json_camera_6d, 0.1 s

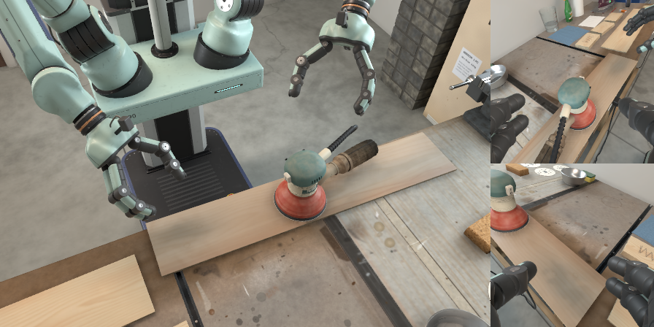R -171 55 888, 67 72 21, -45 61 -65, 92, tips 0 -58 177, 15 56 178, -15 57 179. L 174 -143 929, -31 95 -3, -89 -28 36, 121, tips 0 73 176, 15 -72 178, -15 -71 178. Camera 850, 0 -65 -76
{"right": {"position": [-0.171, 0.055, 0.888], "rotation": [0.591, -0.337, -0.733, -0.454, 0.613, -0.647], "gripper": 0.092, "thumb": [0.000, -0.058, 0.177], "index": [0.015, 0.056, 0.178], "middle": [-0.015, 0.057, 0.179]}, "left": {"position": [0.174, -0.143, 0.929], "rotation": [-0.330, -0.136, -0.934, -0.891, -0.281, 0.356], "gripper": 0.121, "thumb": [0.000, 0.073, 0.176], "index": [0.015, -0.072, 0.178], "middle": [-0.015, -0.071, 0.178]}}

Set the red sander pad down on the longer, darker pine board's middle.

{"done": true}
